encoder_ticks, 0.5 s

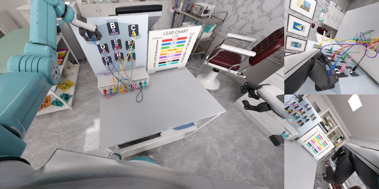R joints -4 26 37 141 56 -68 -16, 418 -357 286, 59 3 -81, 77 27 58, 13, tips 18 27 107, 18 67 107, 7 43 74. L joints 80 28 -11 52 52 -93 -74, 661 369 358, 37 18 -91, -42 91 1, 2, tips 19 -34 106, 18 -57 108, 7 -46 63. Torso joints 348. Base. Head 9 52. Camera 129 11 597, 61 9 -79, 15 -99 0
1999,2346,2468,3657,2683,1271,1871,13,18,27,107,18,67,107,7,43,74,2960,2365,1926,2634,2639,993,1203,2,19,-34,106,18,-57,108,7,-46,63,348,0,0,2048,2146,2640

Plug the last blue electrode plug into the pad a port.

1999,2346,2468,3658,2683,1271,1871,13,18,28,106,18,67,107,7,43,74,2960,2365,1926,2635,2638,993,1204,0,21,-52,97,23,-40,96,7,-46,63,348,0,0,2048,2146,2640
